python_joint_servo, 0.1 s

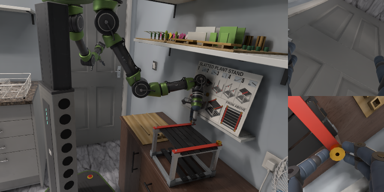R joints 37 24 80 -37 -112 -85, 465 -570 1010, 7 4 -100, 81 58 8, 21, tips 0 -19 145, 12 18 146, -12 19 146. L joints 41 36 76 -30 -114 -46, 532 685 1111, 33 34 -88, -94 6 -33, 126, tips 0 75 145, 12 -74 147, -12 -74 147. Torso joints 771. Base. Camera -440 -1066 1471, 66 68 -32, 73 -67 8
right.servo_j([0.643, 0.427, 1.405, -0.638, -1.954, -1.475])
right.gripper.move(0.021)
right.move_thumb(0.000, -0.019, 0.145)
right.move_index(0.012, 0.018, 0.146)
right.move_middle(-0.012, 0.019, 0.146)
left.servo_j([0.716, 0.636, 1.333, -0.522, -1.983, -0.802])
left.gripper.move(0.126)
left.move_thumb(0.000, 0.075, 0.145)
left.move_index(0.012, -0.074, 0.147)
left.move_middle(-0.012, -0.074, 0.147)
torso.move(0.771)
base.move(0.000, 0.000, 0.000)

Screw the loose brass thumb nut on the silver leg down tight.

right.servo_j([0.643, 0.429, 1.402, -0.637, -1.954, -1.478])
right.gripper.move(0.027)
right.move_thumb(0.000, -0.021, 0.145)
right.move_index(0.012, 0.022, 0.146)
right.move_middle(-0.012, 0.023, 0.146)
